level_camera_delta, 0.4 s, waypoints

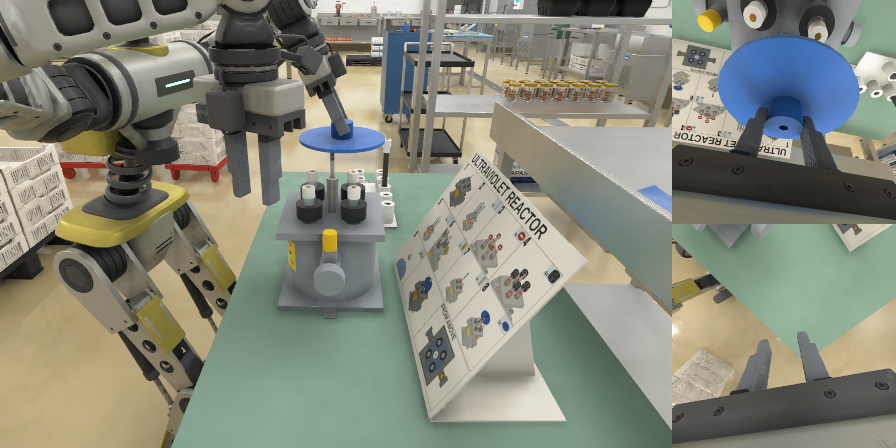R -90 191 462, 0 100 0, 85 0 -52, 32. L 13 196 778, 43 90 -1, 3 0 100, 39. Base. Camera 523, 0 45 89, 100 -1 0

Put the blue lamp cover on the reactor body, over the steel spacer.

R499500500 L480500480500499500490 B500500500
